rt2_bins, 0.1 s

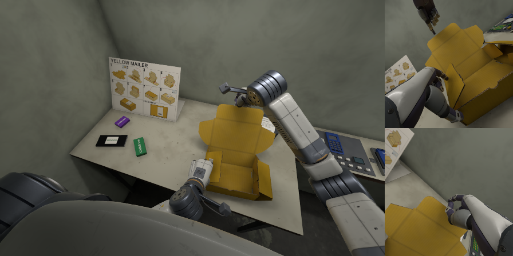R 583 -26 1104, 3 1 -100, 99 15 3, 0, tips 33 78 95, 29 110 121, 5 40 64, -10 37 58, -22 37 55. L 357 38 949, 34 -7 -94, -94 0 -34, 64, tips 18 9 123, 16 -96 126, 6 -44 74, -10 -40 66, -21 -39 60. Head 18 52. Camera 121 24 1534, 58 19 -79, 31 -95 0

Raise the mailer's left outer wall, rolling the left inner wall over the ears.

0 124 128 123 127 127 127 255 128 128 128 128 128 128 128 128 128 128 128 128 128 128 128 128 128 128 128 128 128 93 128 128 128 128 128 128 128 128 128 128 128 128 128 128 128 128 128
